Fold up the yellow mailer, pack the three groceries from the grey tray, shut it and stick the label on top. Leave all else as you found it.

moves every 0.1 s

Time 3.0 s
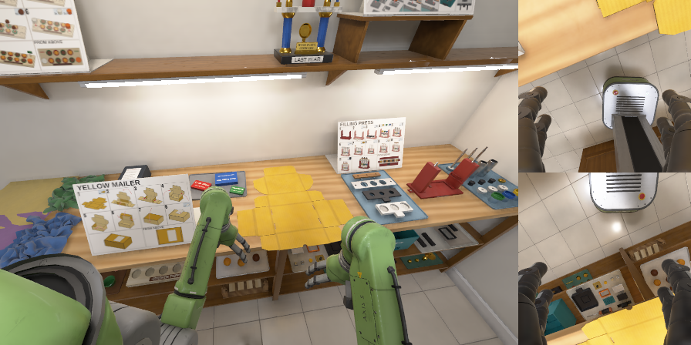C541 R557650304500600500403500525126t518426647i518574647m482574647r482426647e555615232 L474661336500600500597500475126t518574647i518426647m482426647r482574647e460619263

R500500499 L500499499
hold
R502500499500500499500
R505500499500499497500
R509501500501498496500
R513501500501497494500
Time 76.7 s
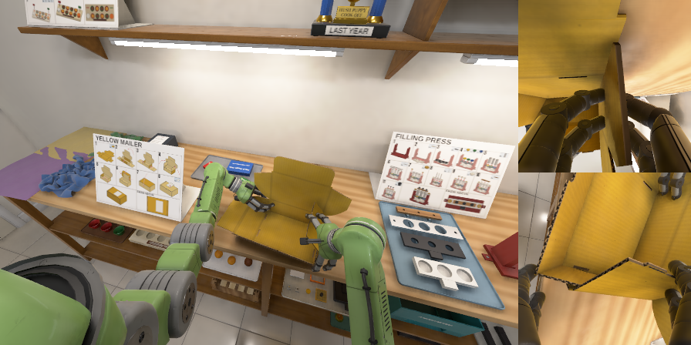C541 R548644335489587549495451587126t518419642i518579643m482581643r482419642e555624236 L513656381585548478530490595000t518507645i518495646m482496645r482508646e459617318

R492505508498490509500
R495505510496490508500i500499501
R497504510495492506500m500497501 L500500499
R498503508495495503500t500501501i500502499m500501500
R500502504497497501500i500503498m500502499
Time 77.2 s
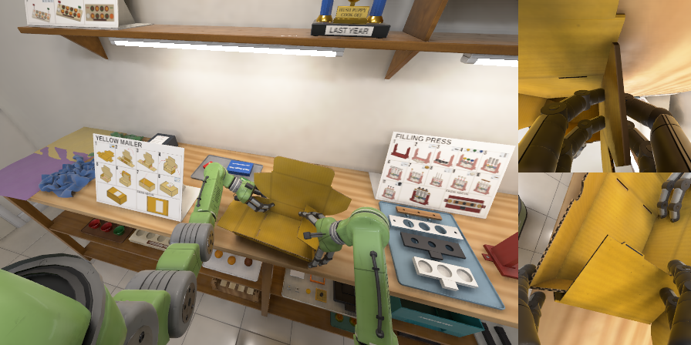C541 R545646339473587540488455589126t518418642i518579644m482576645r482419642e556622244 L513656381585548479530490595000t518507645i518495646m482496645r482508646e459617318

Rm500503499
Rm500503499
Rm500503499
Rm500502499
Rt500502501i500498501m500497501r500502501
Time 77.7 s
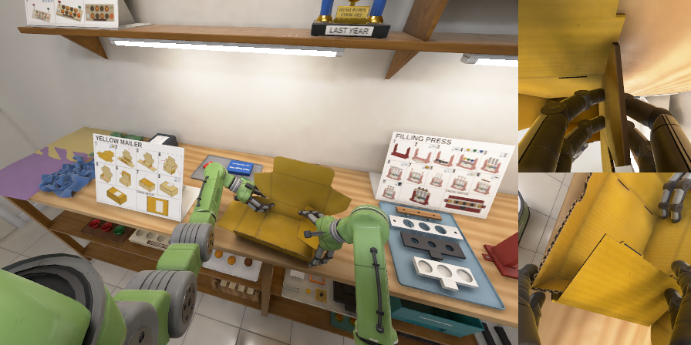C541 R545646340472587540487456589126t518418642i518582642m482580643r482419642e556622244 L513656381585548479530490595000t518507645i518495646m482496645r482508646e459617318

R499500499501498499500i500492504m500490503r500508504
R498500499501497499500i500489504m500488503r500511504
R499501500502497498500i500490503m500490503r500511503
R500502500503497498500i500491501m500491502r500510501
R501502500503499498500i500489501m500488502r500511500
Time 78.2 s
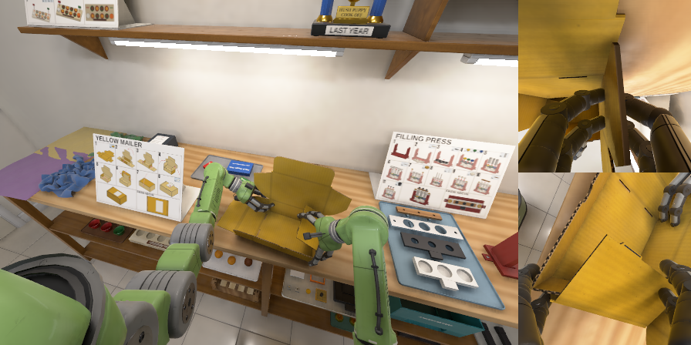C541 R545646340472587541483453587126t518420643i518569646m482573645r482431646e556623243 L513656381585548479530490595000t518507645i518495646m482496645r482508646e459617318

R501502500502500497500i500487500m500484502r500513500
R500503499501502495500i500487501m500484502r500513501
R500503498500503494500i500501500m500485501r500514501
R500504496500504494500m500485501r500515501
R500504494500505494500m500485501r500515501 Lm500537472r500458467
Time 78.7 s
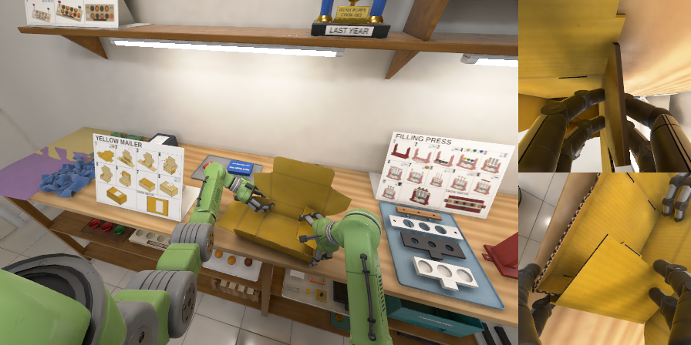C541 R546647340482588545481452586126t518420643i518565646m482561645r482441646e555624242 L513656381585548479530490595000t518507645i518495646m482496645r482508646e459617318

R499503494499504494500m500485501r500515501
R499503494499503494500t500499500m500485501r500514501
R499503494498501496500m500485501r500513501
R499505495496498498500m500486501r500513500
R499508496492495499500m500486501r500512500
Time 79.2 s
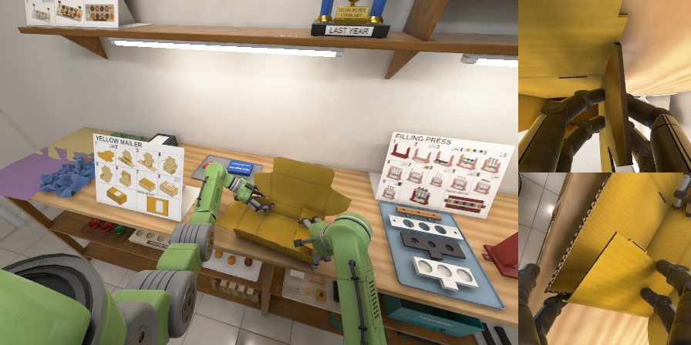C541 R545648337491589544480455587126t518419643i518565646m482552646r482455647e554624240 L513656381585548479530490595000t518507645i518495645m482496645r482508646e459617318

R499511497488493498500r500498500
R499513497485493497500
R499518496483493496500m500486501
R498523496481492495500
R499527496479492494500m500484502
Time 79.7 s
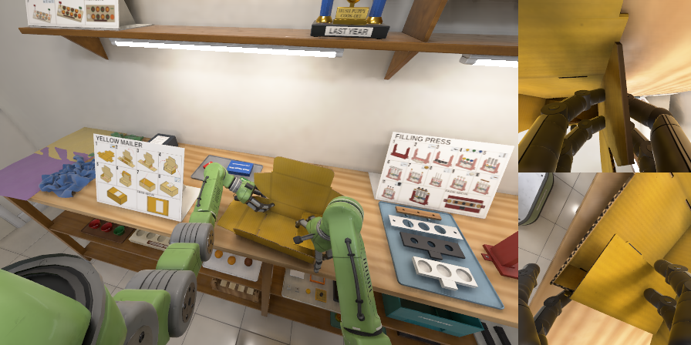C541 R545649337493596526467473591126t518419643i518564646m482557644r482454647e554619250 L513656382585549479530490595000t518507646i518495645m482496645r482508646e460617319

R499532496477493494500m500482503
R499536496476494494500
R500536495479497496500 Lt500474483i500538472m500536473r500457466
Rt500507502i500497501m500485507r500501500
R502535494484499498500t500524507i500478503m500468507r500520498
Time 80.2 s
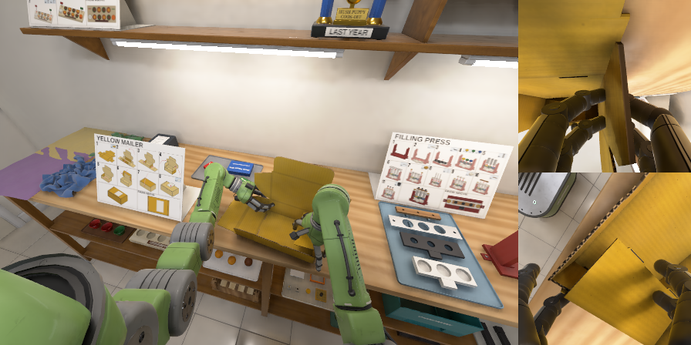C541 R545650338499599514460486591126t518421644i518564646m482564639r482454647e553615257 L514656383585549479529490595000t519508646i518496645m482497645r482509646e460617320

Rt500537507i500458500m500449502r500538492
Rt500543502i500446492m500434496r500547484
R501533495t500530498m500435496r500536486
R501501502500500500500 L501502502500500500500
Rm500434497r500533488
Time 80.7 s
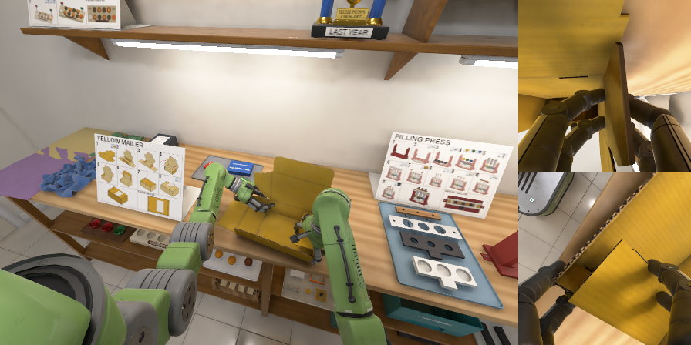C541 R546651337500598520459481589086t519453649i518554648m482562640r482471645e553617253 L514656382585548479529490595000t518507645i518495646m482496645r482508646e460617320

Rt499519499m500437492
Rt499517496i500462481m500458486r500546477
Rt499530486i500477486m500471491r500549475
Rt499525489i500490495m500473490r500544479 L503501495
Rt499514494i500509507m500480493r500535486 Li501537473m501535474
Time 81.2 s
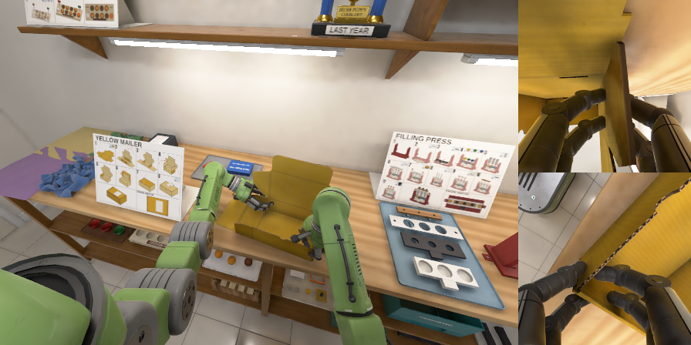C541 R546651336501599515459486590006t519474645i518496633m482510641r482482645e552615254 L513656383585549480529490595000t519508645i518496645m482497645r482509646e459616319

Rt499504498i500516509m500488496r500525491 Lt500473483i500538471m500537471r500458470
Rt499500502i500506505m500505500r500505499
Rt498500503i500514505m500507498r500494499
Rt497503503i500512503r500493498
Rt496507502m500507498
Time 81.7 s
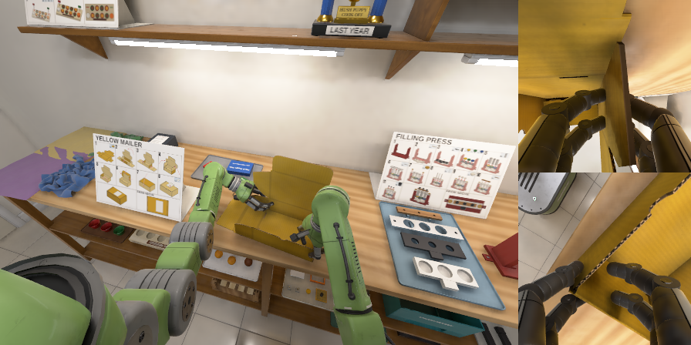C541 R546650336501599515459487590029t518468649i518513643m482515641r482474645e552615255 L513656382585548479529490595000t519508645i518496645m482497645r482509646e459617318

Rt497513499m500508498r500503498
Rt499518495m500509499r500511498
Rt501519492m500510501r500511499
hold
hold
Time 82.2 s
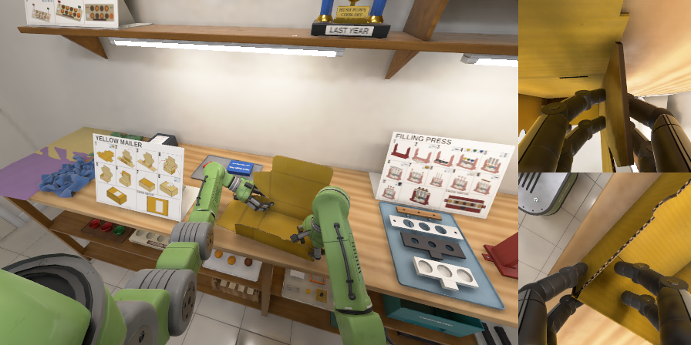C541 R546651336500599514459487590028t518474647i518519644m482528640r482476644e552615255 L513656383585549480529490595000t519508645i518496645m482497645r482509646e459617318

Rt502500499i500501500m500493502r500506501
Rt502498500m500493503r500507502
Rt502498500m500493503
Rt501502500m500492501
Rt499505500m500490499r500515497
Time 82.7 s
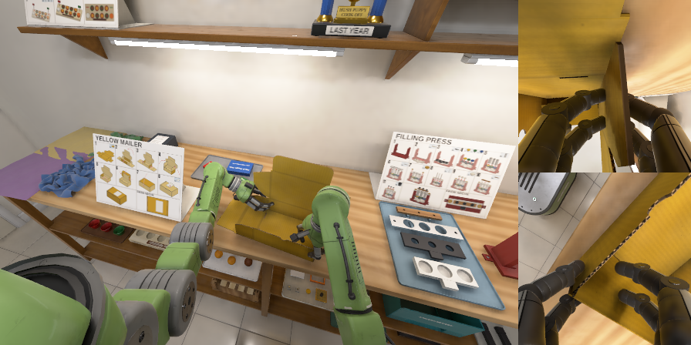C541 R546651336500599515459487590033t520471647i518519644m482523644r482473648e552615255 L513656382585548479529490595000t519508645i518496645m482497645r482509646e459617318

R499502500500500501500t497508499m500489496r500517495
R499505499498500501500
R500509499496500501500t498504499m500503497
R501511499496500501500t499504499m500507498
R501514498495501501500t499504499m500507498
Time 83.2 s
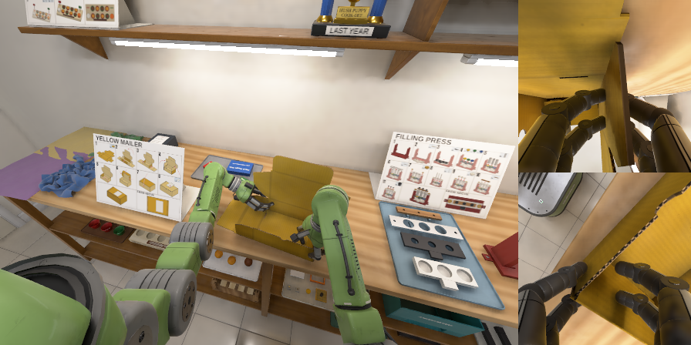C541 R546653336501600510459491591030t518474647i518519644m482522641r482478646e553614256 L513656382585548480529490595000t519508645i518496645m482497645r482509646e459617319

R501513499495501502500m500507499
R500512498496500502500t500504499m500502500
R501511498496500501500m500497502
R501510498496500501500
hold
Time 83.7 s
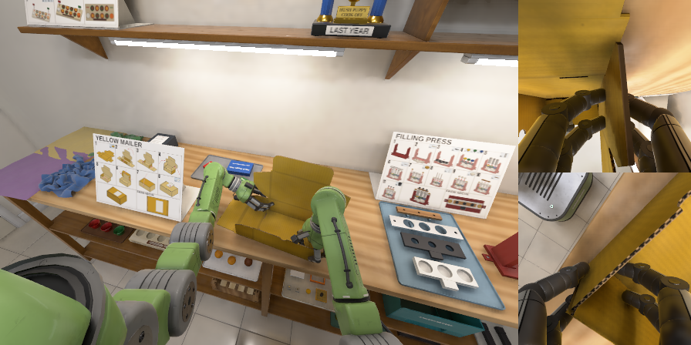C541 R547658335499600501459499591027t518476646i518519644m482527642r482483645e553614259 L513656382585548479529490595000t519508645i518496645m482497645r482509646e459617318

R500503499
Rt501496501m500493499
Rt501493502m500489498
R500501499499501500500t500499501i500503503m500507505r500496502
R500502499494500498500t500501500i500501503
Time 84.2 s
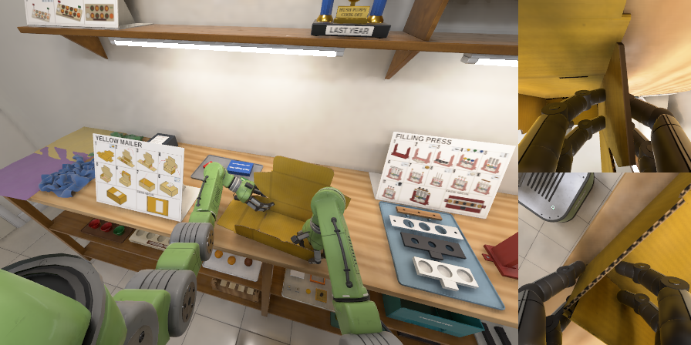C541 R547659334499600500460500592033t519471647i518520644m482523643r482482645e553614259 L513656382585548479529490595000t519508645i518496645m482497645r482509646e459617318

R500503498489500495500i500500502
R501503498486500494500i500496501
R501502498487500495500i500495500
R502500497492500497500i500495500
R502499497496500498500i500495500
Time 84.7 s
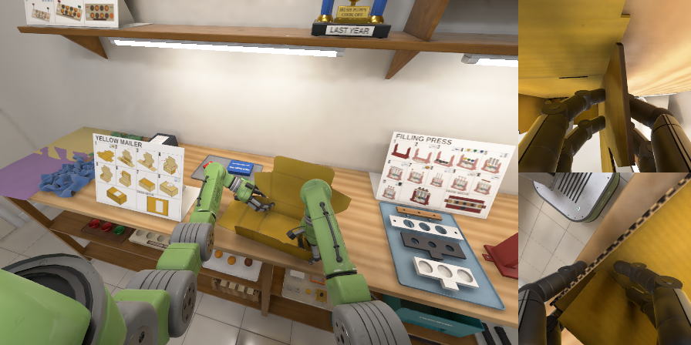C541 R547660333508598480460522589028t519473647i518517647m482533647r482479647e551606269 L514656382585548479529490595000t518508645i518495645m482497645r482509646e460617318

Ri500495500
Ri500495500m500499500
Ri500495500
Ri500495500
Ri500495500
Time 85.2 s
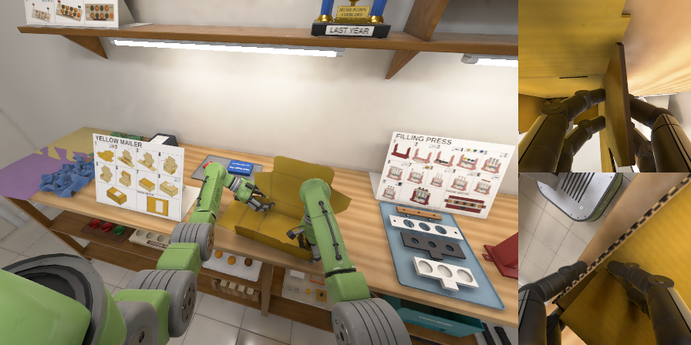C541 R547660333509597478460523589021t519473647i518510647m482534647r482479647e550605270 L514656382585548479529490595000t518508645i518496645m482497645r482509646e460617318

Ri500495500
R501501499t500506498i500493497m500491498r500507498
R502501499t500514496i500484491m500479495r500519493
Rt500515495i500483490m500477494r500521492
Rt500515495i500482489m500478494r500519492
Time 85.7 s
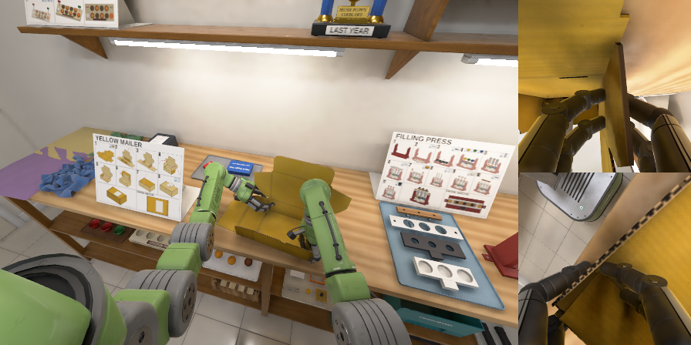C541 R548660333509597478460523589007t519479645i518502644m482523645r482488644e551606270 L513656382585548479529490595000t518508645i518496645m482497645r482509646e460617318

Rt499517493i500477485m500482494r500520490
Rt499520492i500474482m500481493r500523488
Rt499521491i500472480m500481492r500525486
Rt499523489i500469476m500478490r500528483
Rt499526487i500466472m500474487r500531480
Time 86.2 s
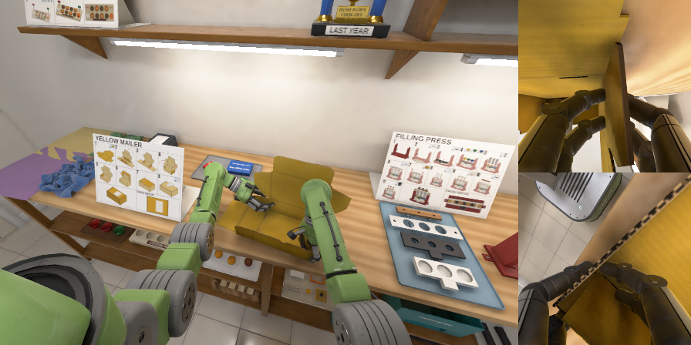C541 R548660333508597479461523589005t519481645i518502644m482519644r482490644e551606269 L513656382585548479529490595000t519508645i518496645m482497645r482509646e459617318

B500494500
Rt499525487 B501481500
Ri500467474 B501466501
B501454501
B502446501
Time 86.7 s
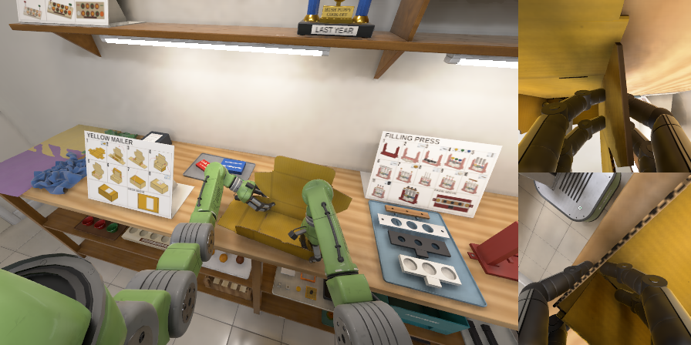C541 R549660333508598479461522589005t519481645i518502644m482519644r482490643e550606269 L515656382585548479529490595000t519508645i518496645m482497645r482509646e458617318

B502442501
B502443501
B501450501
B501461501
B501475500
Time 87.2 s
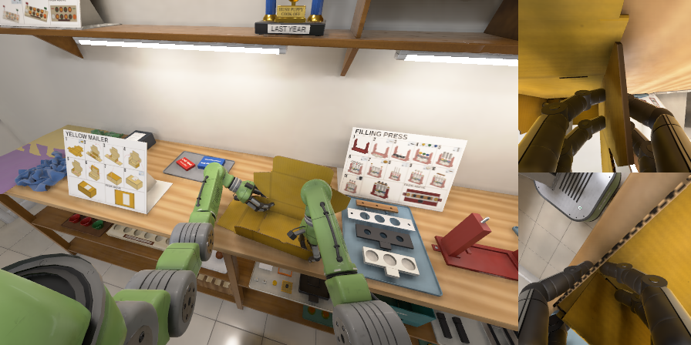C541 R547660333508598480460522589005t519481645i518502644m482519644r482490643e547606270 L512656382585549479529490595000t519508645i518496645m482497645r482509646e456617319

B501489500
hold
hold
hold
hold
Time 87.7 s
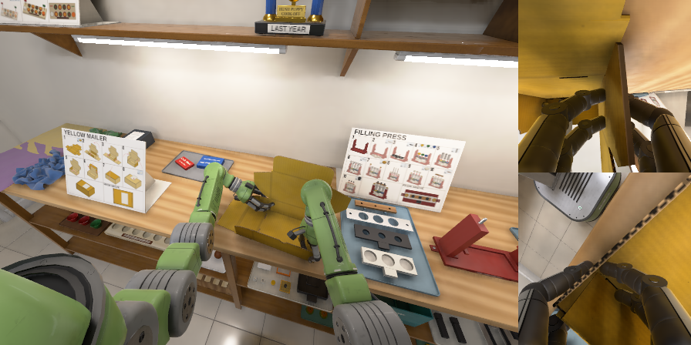C541 R548660333508598480461522589005t519481645i518502644m482519644r482490643e551606269 L514656382585548479529490595000t519508645i518496645m482497645r482509646e460617318

hold
R502500499500500500500 L502499499t500477487i500534476m500533477r500463475
Rm501475488 L501499499500500500500t500487494i500524487m500520488r500473486
Lt500524506i500480506m500479506r500516505
Lt500568498i500435501m500434501r500568498
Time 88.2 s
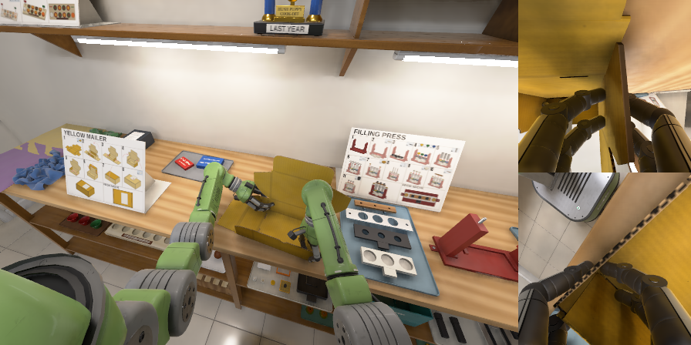C541 R548660333508598481461521590005t519481645i518502644m482519644r482491643e551606268 L513656382585548479529490595013t519519649i518489648m482489648r482514649e459617318

Lt500587484i500409487m500407486r500584487
Lt500566477i500423479m500423479r500569483
Lt500529484r500535484
R500500498 Lt500510492i500483487m500483488r500518487
Li500493494
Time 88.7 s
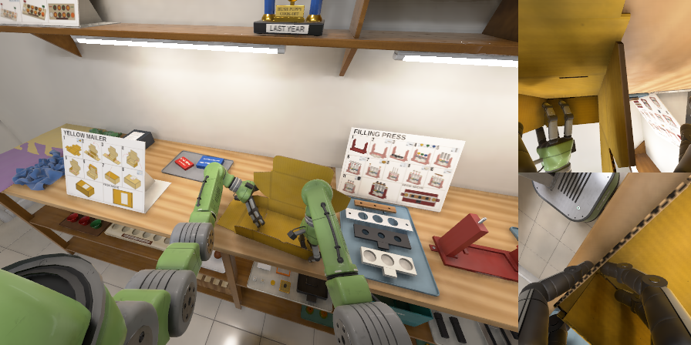C541 R548660333508598480461521590005t519482645i518502644m482519644r482491643e551606268 L513656382585548479529490595126t519598631i518400630m482399630r482598632e459617318

Ri501466473m501475488r501530480 Lt500506494
Lm500499499
L497494500499501501500
L489482505497503504500
L481472510497504506500
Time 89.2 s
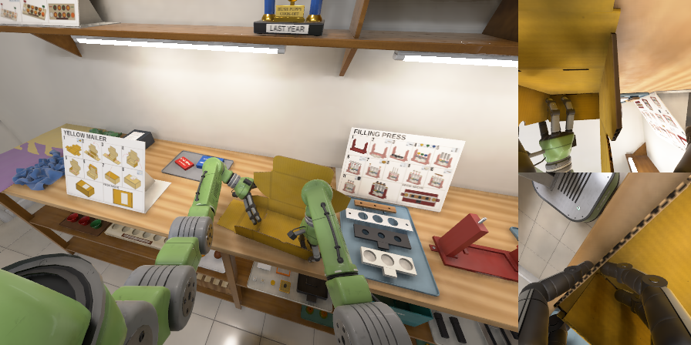C541 R548660333508598480461521590004t519482645i518502644m482519644r482491643e551606268 L510652384583551476532494595126t519601627i518398629m482398629r482600630e459614321

L478470511497504508500
R500501498500500499500 L477474510498503510500
L476479509502502513500
Rt499524488i501467474m501477490r501529481 L475484508505501515500
R501500499i501467474m501477490r501528481 L476489506505500515500
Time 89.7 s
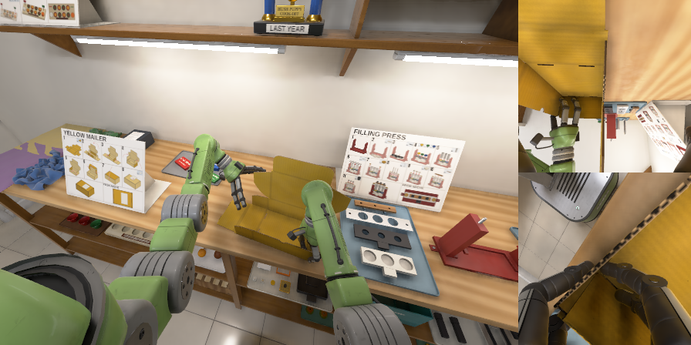C541 R548660333507598481461520590004t519482644i518502644m482519644r482491643e551607268 L497641389569567474535499594126t519601627i518398629m482398629r482600630e456600328

Ri501466472m501475488r501530480 L477494502505499513500
R501501499500499499500i501466472m501475488r501530480 L478500496504498508500
Rt499521491i501470478m501481493r501525485 L479506489502496504500
Rt499518492i501474481m501486495r501521488 L480512483500495499500
Rt499520491i501470478m501481493r501525485 L482517479499495495500
